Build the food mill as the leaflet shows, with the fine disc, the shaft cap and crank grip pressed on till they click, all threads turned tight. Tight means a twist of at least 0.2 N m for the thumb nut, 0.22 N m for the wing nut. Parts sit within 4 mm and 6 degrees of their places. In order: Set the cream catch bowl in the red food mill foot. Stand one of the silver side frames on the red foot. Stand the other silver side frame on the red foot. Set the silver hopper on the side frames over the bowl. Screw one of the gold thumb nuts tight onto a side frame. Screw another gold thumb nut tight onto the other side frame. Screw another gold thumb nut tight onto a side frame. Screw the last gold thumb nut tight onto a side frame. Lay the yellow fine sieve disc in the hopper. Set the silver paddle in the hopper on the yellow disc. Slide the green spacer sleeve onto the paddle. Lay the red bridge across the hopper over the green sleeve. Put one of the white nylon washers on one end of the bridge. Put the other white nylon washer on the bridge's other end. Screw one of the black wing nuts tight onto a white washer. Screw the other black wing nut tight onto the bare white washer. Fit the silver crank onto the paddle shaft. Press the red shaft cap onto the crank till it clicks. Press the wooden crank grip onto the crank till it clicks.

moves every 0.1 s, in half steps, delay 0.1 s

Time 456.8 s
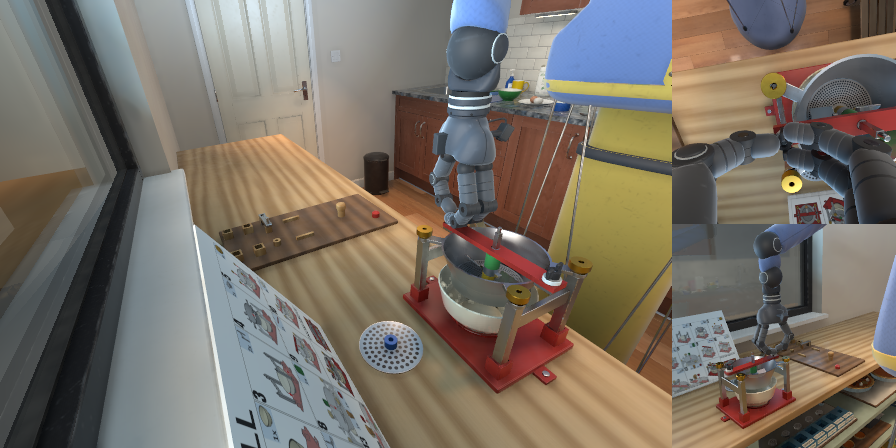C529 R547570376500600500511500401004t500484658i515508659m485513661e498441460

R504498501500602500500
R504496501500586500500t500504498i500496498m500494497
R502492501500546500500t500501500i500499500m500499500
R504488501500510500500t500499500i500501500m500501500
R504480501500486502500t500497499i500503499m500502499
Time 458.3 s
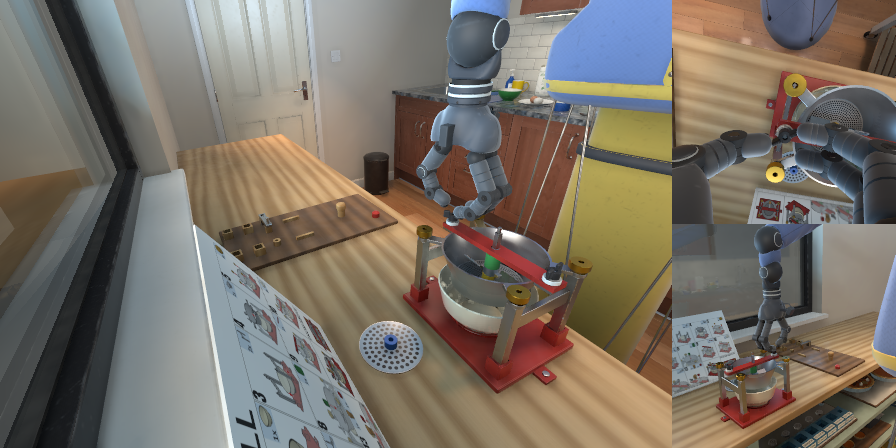C529 R547566377500600500561500421025t500476658i515523660m485523660e498436460

R502498500500398500500e503482497
R502498500500398500500
R503496497500396500500
R504498499500396502500e504480493
R504500499500398502500
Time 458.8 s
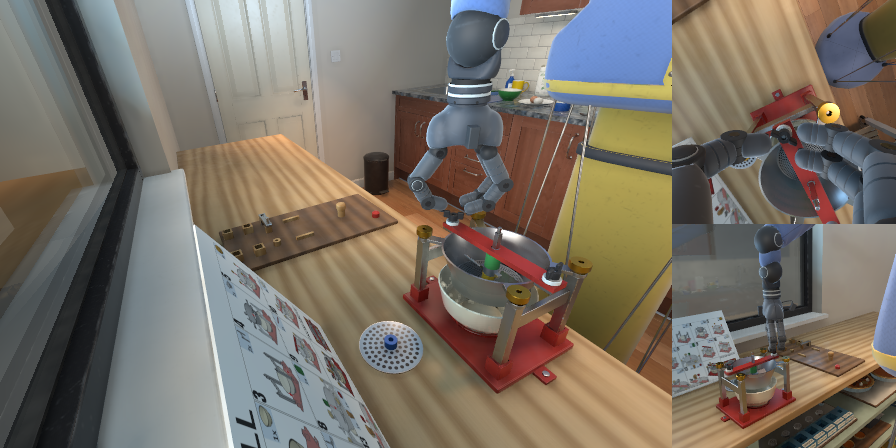C529 R547566376500600500600500501025t500476658i515523660m485523660e499431458

R504506499500400500500e504482493
R502512500500406500500t500506500i500496500m500496500
R502516500500434500500i500495500m500495500
R504518499500464500500t500505500i500495500m500495500
R504510499500486500500t500503500i500495500m500495500
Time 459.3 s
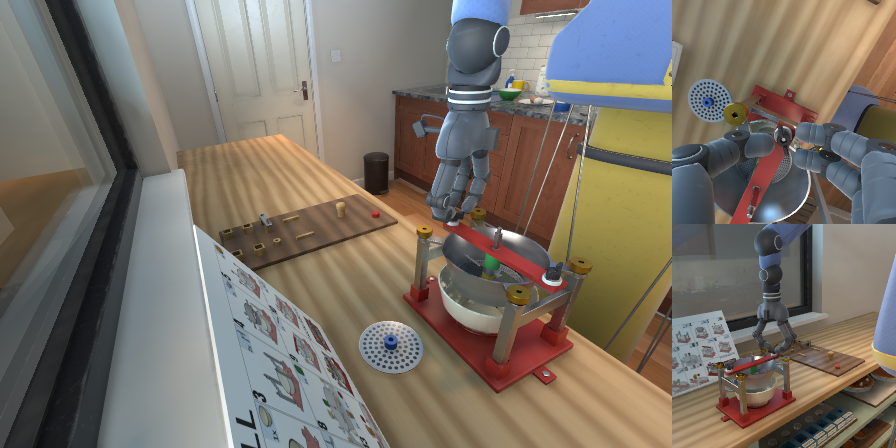C529 R547569376500600500567500574017t500480658i515520660m485520660e501427455

Rt500502500i500495500m500495500
Rt500497500i500495500m500495500
Ri500495500m500495500
R504498499500504500500i500495500m500500499
R504498499500520500500i500495500
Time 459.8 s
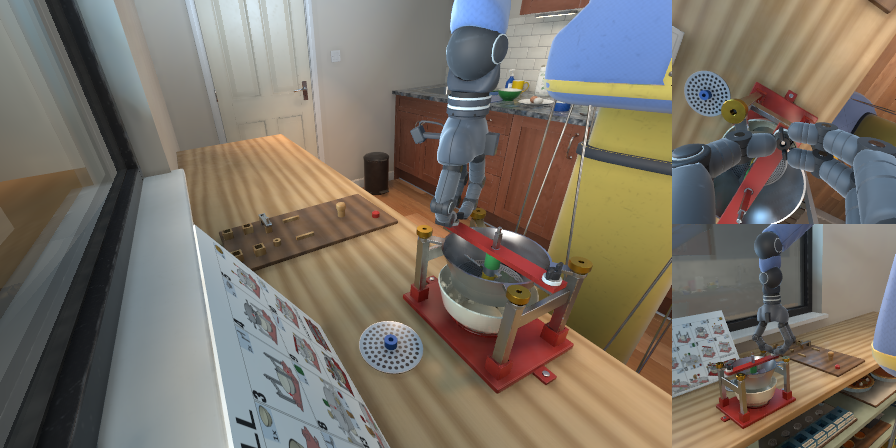C529 R547570376500600500562500578011t500480658i515513660m485514661e501428454

R501498498500540500500t500502500i500500499m500498499
R501498498500568500500t500505499i500499499m500495499e495514512
R501498498500590500500t500508497i500497497m500492497
R504498499500602502500t500508496i500495497m500491496
R502498501500604502500e494526510
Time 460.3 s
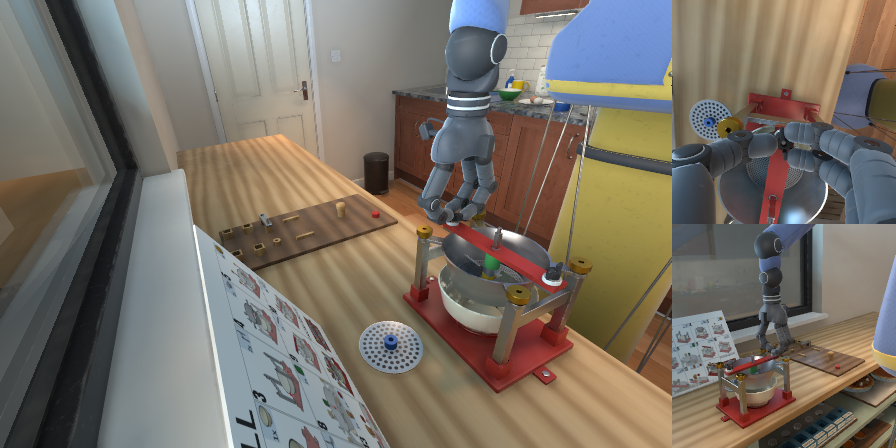C529 R547570376500600500590500543006t500483658i515509659m485514660e500431456

R502498500500604500500t500507497i500495498m500491496
R502498500500602500500e494522516
R502498501500602500500
R502498501500602500500e495524514
R502498501500602500500
